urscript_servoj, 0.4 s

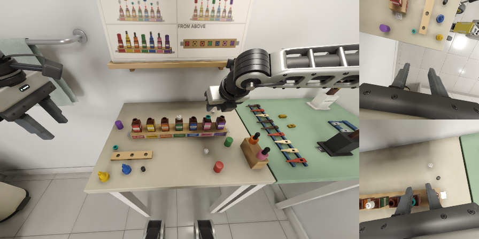R joints 107 44 -105 121 -110 70 -107, 467 -129 111, 49 8 -87, 15 -99 -1, 30. L joints 105 78 -83 125 106 -106 -37, 319 311 172, 0 0 -100, -100 -5 0, 43. Torso joints 368. Base. Head 0 45. Camera 121 0 394, 71 0 -71, 0 -100 0
servoj([1.8651, 0.7682, -1.8328, 2.1045, -1.9115, 1.2238, -1.8695]) # right
rq_move(186) # right
servoj([1.8366, 1.3606, -1.4432, 2.1899, 1.8502, -1.8514, -0.6519]) # left
rq_move(156) # left
set_torso([0.368])
set_base([0.000, 0.000, 0.0000])
set_head([-0.0031, 0.7853])

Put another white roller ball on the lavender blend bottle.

servoj([1.7740, 0.7653, -1.8900, 1.8495, -1.8867, 1.0187, -2.2072]) # right
servoj([1.8391, 1.3594, -1.4413, 2.1888, 1.8532, -1.8548, -0.6508]) # left
set_torso([0.367])
set_base([0.000, 0.000, 0.0003])
